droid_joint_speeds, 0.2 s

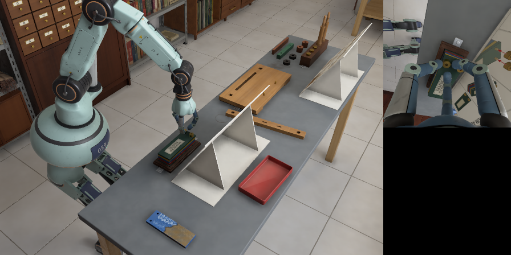R joints -9 13 114 -3 42 35, 404 66 86, 1 0 -100, 91 -41 1, 22, tips 0 -19 146, 15 11 145, -16 10 146. Torso joints 195. Base. Camera 812 -952 1004, -27 72 -64, 94 34 -1

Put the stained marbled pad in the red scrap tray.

[-0.02, -0.17, -0.08, 0.01, 0.25, 0.00, 0.82, 0.000, -0.006, 0.005, 0.005, 0.000, 0.001, -0.009, 0.000, 0.005, 0.000, 0.000, 0.000, 0.00]
